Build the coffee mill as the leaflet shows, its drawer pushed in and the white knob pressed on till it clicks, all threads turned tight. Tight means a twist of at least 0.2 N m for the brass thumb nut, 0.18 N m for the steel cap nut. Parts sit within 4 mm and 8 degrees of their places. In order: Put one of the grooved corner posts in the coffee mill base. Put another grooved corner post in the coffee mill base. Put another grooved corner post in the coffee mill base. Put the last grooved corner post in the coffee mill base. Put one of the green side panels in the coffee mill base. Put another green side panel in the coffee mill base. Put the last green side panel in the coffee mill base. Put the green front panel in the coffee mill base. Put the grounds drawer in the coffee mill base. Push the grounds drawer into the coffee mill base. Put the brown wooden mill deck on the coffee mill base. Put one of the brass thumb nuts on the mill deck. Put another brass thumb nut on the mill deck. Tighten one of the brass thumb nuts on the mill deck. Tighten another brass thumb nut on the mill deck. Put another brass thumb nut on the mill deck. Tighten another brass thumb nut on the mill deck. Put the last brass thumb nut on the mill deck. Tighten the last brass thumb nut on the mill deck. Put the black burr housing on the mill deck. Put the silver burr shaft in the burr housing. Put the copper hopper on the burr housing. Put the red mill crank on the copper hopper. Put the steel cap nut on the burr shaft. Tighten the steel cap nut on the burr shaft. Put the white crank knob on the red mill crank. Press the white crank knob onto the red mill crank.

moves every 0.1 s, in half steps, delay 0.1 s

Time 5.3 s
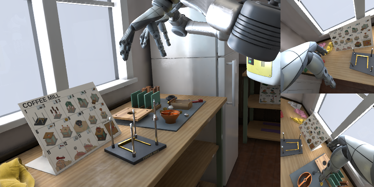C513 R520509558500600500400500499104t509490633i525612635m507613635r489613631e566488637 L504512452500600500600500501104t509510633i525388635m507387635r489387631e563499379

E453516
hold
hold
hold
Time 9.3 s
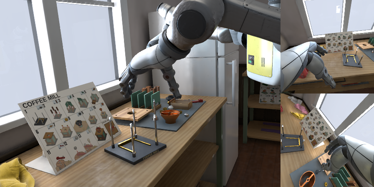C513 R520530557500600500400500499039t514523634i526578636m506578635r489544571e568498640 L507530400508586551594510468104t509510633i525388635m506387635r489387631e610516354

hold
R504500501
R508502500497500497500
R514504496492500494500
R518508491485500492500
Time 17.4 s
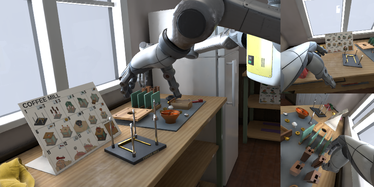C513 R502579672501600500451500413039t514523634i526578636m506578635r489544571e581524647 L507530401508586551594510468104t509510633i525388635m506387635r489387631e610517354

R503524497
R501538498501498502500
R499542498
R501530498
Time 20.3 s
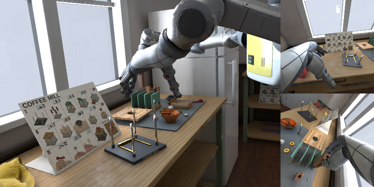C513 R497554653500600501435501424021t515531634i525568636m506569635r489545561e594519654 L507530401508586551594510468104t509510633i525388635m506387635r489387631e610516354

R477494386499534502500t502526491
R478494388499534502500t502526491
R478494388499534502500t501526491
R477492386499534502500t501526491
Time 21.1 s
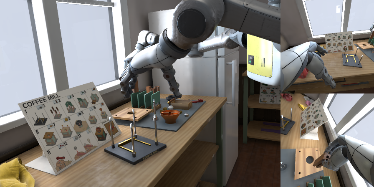C513 R487551605501600501406501466021t515531634i525568636m506569635r489546560e587525650 L507530401508586551594510468104t509510633i525388635m506387635r489387631e610516354

R478492390500532500500t501526491
R478490388500534500500t501526491
R478490388500534500500t501526491
R478492390500534500500t501526491
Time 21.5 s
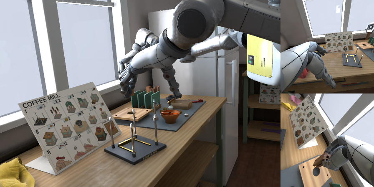C513 R482550581501600501400501490021t515531634i525568636m506569635r489546560e570531637 L507530401508586551594510468104t509510633i525388635m506387635r489387631e610516354

R478492390500534500500t501526491
R479492392501532502500t501526491
R479492392501532502500t500526491
R478492390500534500500t500526491
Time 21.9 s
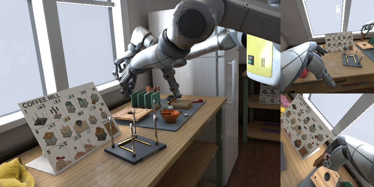C513 R476548557501600500401500516021t515531634i525568636m506569635r489546560e553533617 L507530400508586551594510468104t509510633i525388635m506387635r489387631e610516354

R478490390500534500500t500526491
R479490392501532502500t500526491
R479492392501532502500t500526491
R480492394501534502500t500526491i499486495e466470368
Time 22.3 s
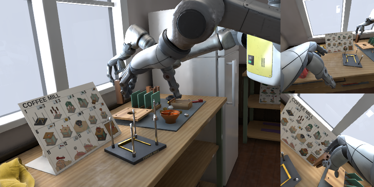C513 R471547532501600500408501540021t515531634i525568636m506569635r489546560e540532590 L507530400508586551594510468104t509510633i525388635m506387635r489387631e610516354

R479492392501534502500t500526491e476462364
R479492392501534502500t500526491e486454363
R480494394500532500500t500526491e493436365
R483502415499526502500t500526491e498438395
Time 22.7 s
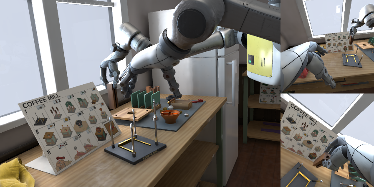C513 R466546508501600501422500562021t515531634i526567635m506569635r489546560e535524561 L507530400508586551594510468104t509510633i525388635m506387635r489387631e610516354

R491518453499516502500t500526491e503460441
R498524484t500526491e502484477
R500512500498502501500t500526491
Rt500526491
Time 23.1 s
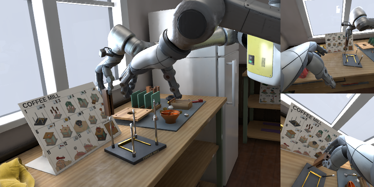C513 R463549495501600501430500572021t515531634i526567635m506569635r489546560e535515547 L507530400508586551594510468104t509510633i525388635m506387635r489387631e610516354

Rt500526490
R502498501t500526490m500488495
R503500505499504502500t500526490
R505502511497512503500t500526491e499490502
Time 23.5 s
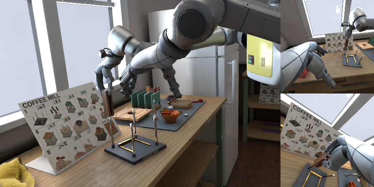C513 R463549495501600501431500572021t515531633i526567635m506569635r489546560e535515547 L507530400508586551594510468104t509510633i525388635m506387635r489387631e610516354

R505504511496512501500t500526491e497482503
R504502507498506501500t500526491e498484499
R503502503t500526491e501492496
R502500501t500526491e502498493
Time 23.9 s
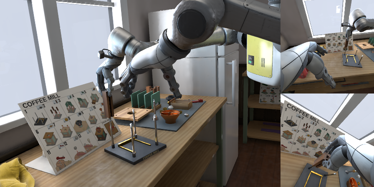C513 R463550496499600499436500577021t515531633i526567635m507569635r489546560e534513548 L507530400508586551594510468104t509510633i525388635m506387635r489387631e610516354

Rt500526491e502500491
Rt500526491
Rt500526491
Rt500526491
Rt500526491
R505496505t500526491
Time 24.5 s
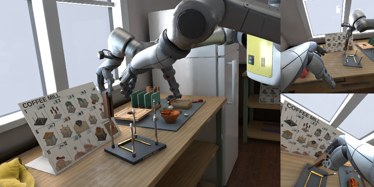C513 R463551496499600499436500577021t515531633i526567635m507569635r489546560e534513548 L507530400508586551594510468104t509510633i525388635m506387635r489387631e610516354

Rt500526491
Rt500526491
Rt500526491
Rt500526491
R503498503500502500500t500526491
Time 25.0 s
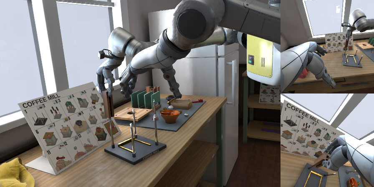C513 R463551497499600499436500577021t515531633i526567635m507569635r489546560e534513549 L507530400508586551594510468104t509510633i525388635m506387635r489387631e610516354

R502500501502502499500t500526491e503492487
R504500501502502501500t500526491e498486486
R504502501502502501500t500526491e499484490
R503504503t500526491e500488494
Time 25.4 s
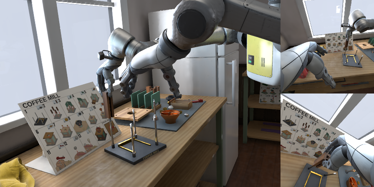C513 R463551496499600500437499578021t515531633i526567635m507569635r489546560e534512548 L507530400508586551594510468104t509510633i525388635m506387635r489387631e610516354

R501504504t500526491e500492492
R503504503t500526491e501492496
R503506503t500526491e501494496
R503506503t500526491e501492496
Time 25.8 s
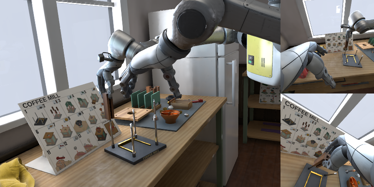C513 R463553497499600501437499578021t515531633i526567635m507569635r489546560e534509549 L507530400508586551594510468104t509510633i525388635m506387635r489387631e610516354

Rt500526491
Rt500526491
Rt500526491
Rt501526491
R502500501t501526491
R502508501t501526491
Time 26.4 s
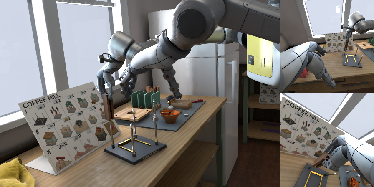C513 R463554497499600501437499578021t515531633i526567635m507569635r489546560e533508549 L507530400508586551594510468104t509510633i525388635m506387635r489387631e610516354

R505518503t501526491e500498494
R503530503t501526491e501496496
R503538503t501526491e502510491
R502554501t501526491e505528486
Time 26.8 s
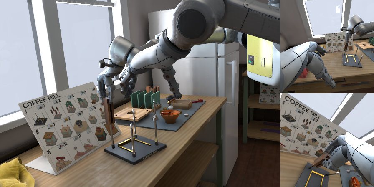C513 R463559497499600501437499578021t515531633i526567635m507569635r489546560e533508549 L507530400508586551594510468104t509510633i525388635m506387635r489387631e610516354

R502566501t501526491
R503572503t501526491
R503570503t501526491
R505562503t501526491
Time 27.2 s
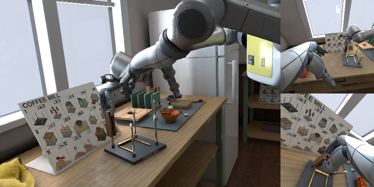C513 R463574496499600501437499578021t515531633i526567635m507569635r489546560e534515548 L507530400508586551594510468104t509510633i525388635m506387635r489387631e610516354

R505552503t501526491
R502536501t501526491
R502522501t501526491
R503514503t501526491
